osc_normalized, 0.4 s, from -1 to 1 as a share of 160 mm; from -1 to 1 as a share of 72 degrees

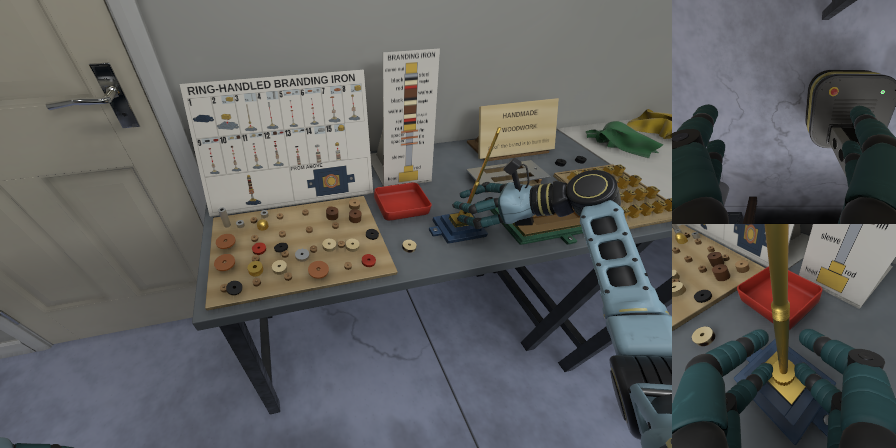R 570 -405 847, 62 57 -55, 67 -74 -1, 26, tips 19 -21 131, 19 21 131, -19 17 133, -19 -18 133. L 250 369 789, 0 0 -100, 0 -100 0, 112, tips 19 66 131, 19 -66 131, -19 -66 131, -19 66 131. Base. Head -12 45. Camera 131 -17 1302, 69 -15 -71, -21 -98 0

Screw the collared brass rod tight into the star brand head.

[0.008, -0.008, -0.007, -0.005, 0.002, -0.502, 0.53, 0.000, 0.000, 0.000, 0.000, 0.000, 0.000, 0.000, 0.000, 0.000, 0.000, 0.000, 0.000, 0.000, 0.000, 0.000, 0.000, 0.000, 0.000, -1.00, 0.000, 0.000, 0.000, 0.000, 0.000, 0.000, 0.000, 0.000, 0.000, 0.000, 0.000, 0.000, 0.000, 0.000, 0.001, 0.000, 0.000]
